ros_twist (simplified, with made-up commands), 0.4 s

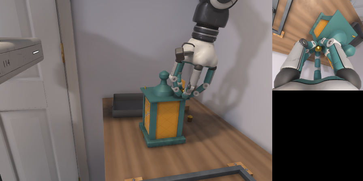R 598 -33 171, -14 14 -98, 32 94 9, 14, tips 0 -14 146, 15 -6 146, 9 13 147, -8 11 146, -13 -4 145. Base. Camera 369 -463 342, 19 92 -34, 98 -19 1

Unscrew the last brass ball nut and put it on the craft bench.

twist: {linear: {x: 0.000, y: 0.001, z: 0.000}, angular: {x: 0.30, y: -0.29, z: 1.95}}
gripper: {position: 0.000}
thumb: {thumb_x: 0.000, thumb_y: 0.000, thumb_z: 0.000}
index: {index_x: -0.001, index_y: 0.003, index_z: -0.001}
middle: {middle_x: -0.002, middle_y: -0.003, middle_z: -0.003}
ring: {ring_x: 0.003, ring_y: 0.001, ring_z: 0.000}
little: {little_x: 0.000, little_y: 0.000, little_z: 0.000}
cmd_vel: {linear: {x: 0.000, y: 0.000}, angular: {z: 0.000}}
